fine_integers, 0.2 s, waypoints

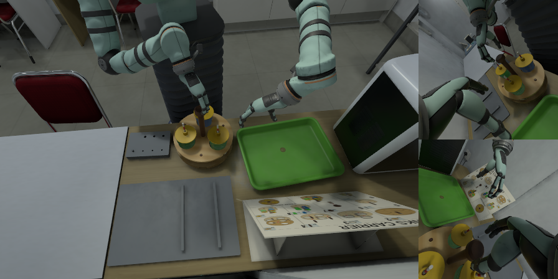R 384 -47 250, 0 0 -100, 99 17 0, 56, tips 12 5 104, 20 74 105, 6 74 105. L 526 93 267, 0 0 -100, 23 97 0, 81, tips 13 10 103, 17 -88 105, 3 -90 106. Base. Camera 829 -149 756, -51 14 -85, 33 94 -4
38394,-4695,25040,20239,24026,26,5612,1234,500,10430,2047,7375,10544,551,7370,10511,52630,9253,26730,3712,31180,-44,8060,1263,1014,10287,1745,-8784,10466,323,-8954,10553,0,0,0

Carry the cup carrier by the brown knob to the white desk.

38400,-4735,24809,20272,23946,9,5636,1239,480,10428,2045,7396,10543,546,7324,10504,52546,9275,26740,3711,31183,-37,8060,1269,1003,10292,1744,-8888,10462,329,-9007,10563,-4,-1,-3
